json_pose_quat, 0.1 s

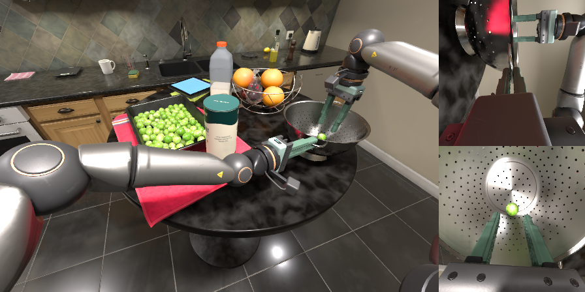R 467 -525 90, 0 1 -100, 100 7 1, 40. L 380 -368 121, 16 -98 -9, 5 -8 100, 5. Camera 120 -28 416, 72 -25 -65, -33 -94 0
{"right": {"position": [0.467, -0.525, 0.090], "rotation": [0.002, -0.680, -0.733, -0.005], "gripper": 0.040}, "left": {"position": [0.380, -0.368, 0.121], "rotation": [0.675, 0.733, 0.072, 0.040], "gripper": 0.005}}

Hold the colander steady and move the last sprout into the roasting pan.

{"right": {"position": [0.467, -0.525, 0.071], "rotation": [0.001, -0.681, -0.733, -0.006]}, "left": {"rotation": [0.675, 0.733, 0.072, 0.041], "gripper": 0.000}}
